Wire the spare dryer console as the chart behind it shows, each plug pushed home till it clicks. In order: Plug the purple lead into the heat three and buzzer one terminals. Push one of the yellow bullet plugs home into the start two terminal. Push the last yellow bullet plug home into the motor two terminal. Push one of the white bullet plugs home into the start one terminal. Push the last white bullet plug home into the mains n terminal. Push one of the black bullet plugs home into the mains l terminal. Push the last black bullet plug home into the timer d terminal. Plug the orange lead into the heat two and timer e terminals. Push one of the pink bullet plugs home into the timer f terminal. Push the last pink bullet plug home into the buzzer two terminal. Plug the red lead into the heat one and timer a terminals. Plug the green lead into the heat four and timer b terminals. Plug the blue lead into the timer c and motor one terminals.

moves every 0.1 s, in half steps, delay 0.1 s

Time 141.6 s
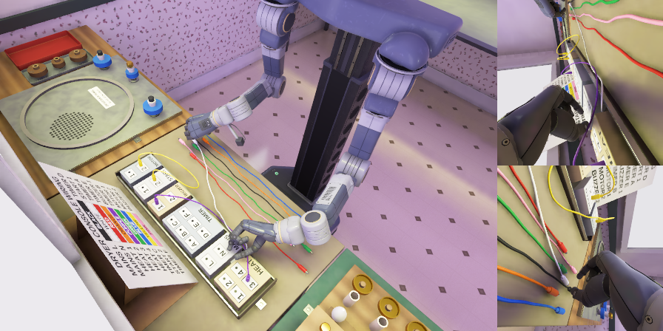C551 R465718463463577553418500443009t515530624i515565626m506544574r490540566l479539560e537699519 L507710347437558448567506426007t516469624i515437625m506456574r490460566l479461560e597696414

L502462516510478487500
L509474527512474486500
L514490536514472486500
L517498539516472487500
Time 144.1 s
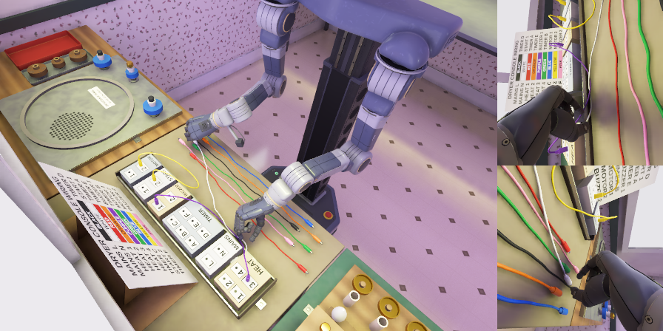C551 R465720463463577553418500443009t515530624i515565626m506544574r490540566l479539560e538698520 L516719362492580441599500487008t515470624i515437625m506456574r490460566l479461560e603699430

R500516500 L506522496
R502514501t500503500i500496500 L507524494t500497500i500502500
R502510501t500504500i501495500 L501512496500500500500t499496500i500503500
R502506501i501494500 L502508501
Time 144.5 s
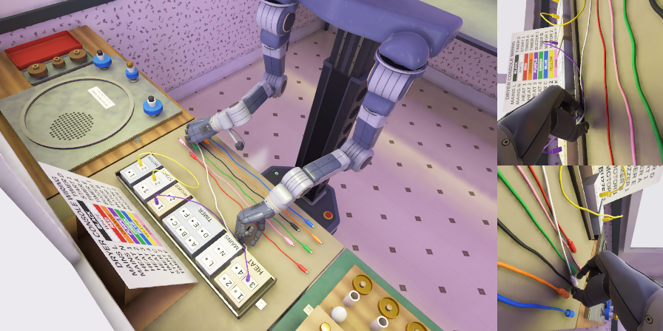C551 R465724463463577553418500443008t515531624i515564626m506544574r490540566l479539560e539698520 L516724361492579439599500487007t515470624i516439625m506456574r490460566l479461560e605699432

R502504501t500504500i501494500 L501504503t500496500i500503501
R502506501t500503500i501493499 L497502501t500496500i500503500
Rt500504500i501492499 L495502502t500496500i500505500
Rt499504500i501491499 L496502500t500496500i501505500
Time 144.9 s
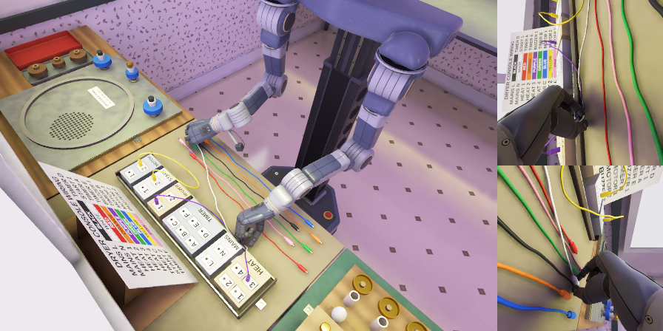C551 R465725463462576552418499442002t515535624i515560627m506544574r490540566l479539560e539698520 L516725361492579439599501487000t515465624i516442626m506456574r490460566l479461560e605699432

R503506503t500505500i501496499 L497500501t500496500
Rt500505499i501491498 Lt500496500i501505500
Rt501511497i502485496m500500498r500500498l500500498 L502498501t500496500i501505499
R503502503t502515495i503481494m500500497r500500497 L502496501t500496500i501506498
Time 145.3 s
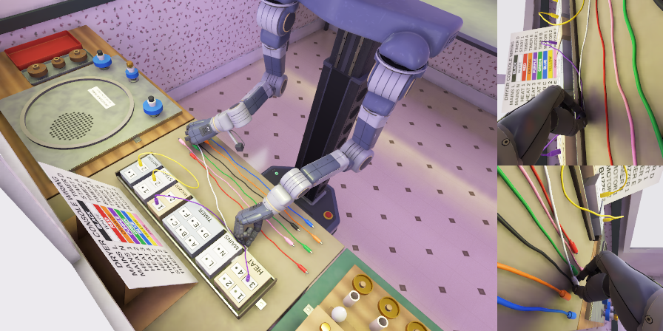C551 R465725463462577552418499442000t514536625i516558627m506544574r490540566l479539560e539698521 L515724361492579439599501487000t515460624i516446626m506456574r490460566l479461560e605699432

R503494503l501500497 L506488500t500495500i501506498
R503484503m500500497r500500497 L509480499t500494500
R501472503t502514496i503485495m500500497r500500497l501500498 L509474499
R502470501t501511497i502489497m500500497l500500498 L508472501t501493499
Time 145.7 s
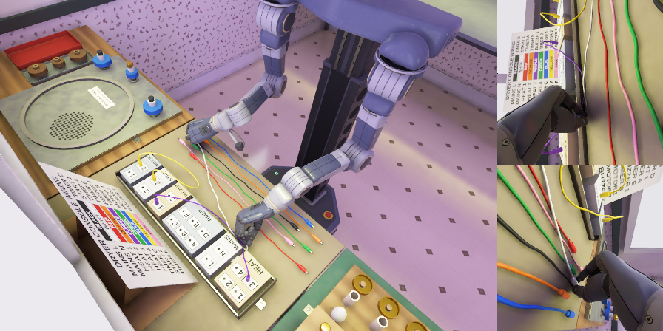C551 R465723463463577553418500443000t514536625i516555627m506544571r490540563l479540557e538698520 L516722361492579439599500487000t514459626i517448626m506456574r490460566l479461560e605699432

R502480501t501509497i502490497m500500497r500500497l500500498
Rm500500497l500500498 L502494501
Rr500501498l500501499 Lt501497499i500501500
Rm500500499l500501499 Lt501498499
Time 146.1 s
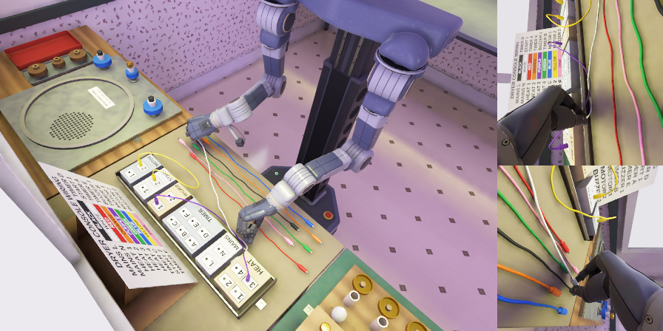C551 R465719463463577553418500442000t514535625i517556627m506544567r490540560l479540554e538699519 L517719361492579439599500487000t514458626i517448626m506456574r490460566l479461560e604699432

hold
hold
Lt501496498i501505499
Ll500500499
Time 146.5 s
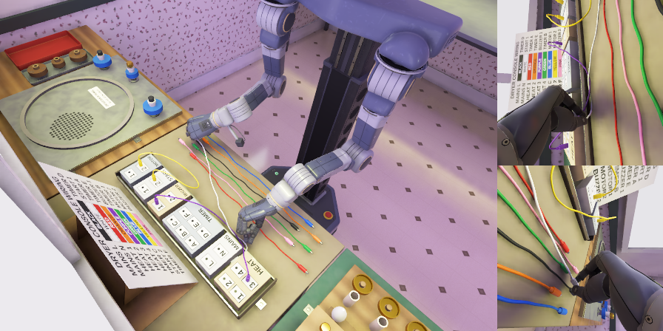C551 R465719463463577553418500443000t514535625i517556627m506544566r490541559l479541554e538699519 L517719361492579439599500487000t515459626i517447626m506456574r490460566l479461560e604699431

Lm500500499r500500499
Lt500494498i500505498m500500498r500499498l500500498
Lt501494498m500500497l500499498
Lt501493498i501506498m500500497r500500498
Lm500500497r500500498l500500498
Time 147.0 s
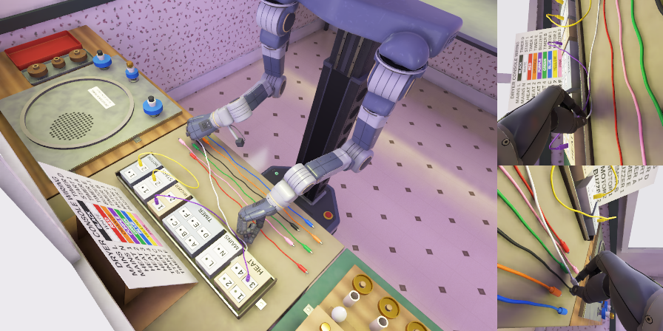C551 R465719463463577553418500443000t514535625i517556627m506544566r490541559l479541554e538699519 L517719361492579439599500487000t514458625i516448626m506456572r490459564l479461558e604699431

R498496499 L503498499504504500500t501496498i501503499m500500499
R492490493 L503496497512510498500t501503499i500497500m500500502r500500501l500500501
R482488480500498500500 L503496493519514495500t500510500i498490500m500500504l500500502
R472490467 L504494491525520493500t500512500i498489500m500500504r500500502l501501502
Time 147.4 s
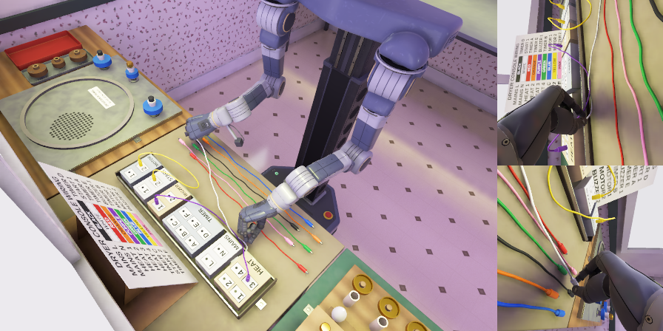C551 R464718462463577553418500442000t514535625i517556627m506544566r490541559l479541554e537699518 L517719361490583445598500482000t515460624i517446626m506456571r490460563l478461557e603699430

R470496467498496499500 L504492491524520494500t500509500r500500502l500500502
R474500472 L505494493519516497500r500500502
R481502477 L503494497517512496500l500500501
R482504480500498500500 L503494497515512495500
